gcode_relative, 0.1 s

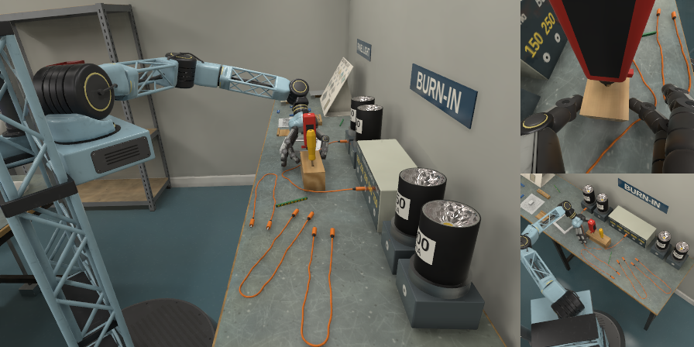R 734 -167 57, -42 -56 -72, -76 65 -6, 73, tips 0 -51 176, 30 97 175, 0 45 178, -30 97 175. Base. Camera -148 -926 547, 58 69 -43, 74 -67 -8

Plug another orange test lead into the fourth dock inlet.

G91 G1 X0.0 Y0.0 Z0.0 A0.0 B0.0 C0.0 S89.5
M100 (index) 0.0 4.1 -2.8
M100 (middle) 0.0 1.2 0.0
M100 (ring) 0.0 5.4 -3.6
